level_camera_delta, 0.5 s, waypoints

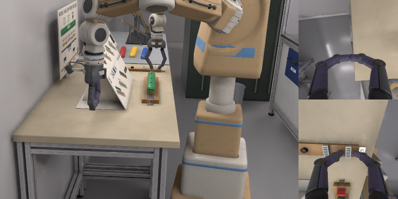R 52 521 1939, 0 100 0, 100 0 -1, 23, tips 0 -20 146, 0 20 146. L -152 442 1107, 0 100 0, 7 0 100, 0, tips 0 9 126, 0 -4 126. Base. Camera 548, 1 34 94, 100 -4 0

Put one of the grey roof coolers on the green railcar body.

R500502500500500500477t500508500i500491500 L500500500t500487490i500519483 B500500500
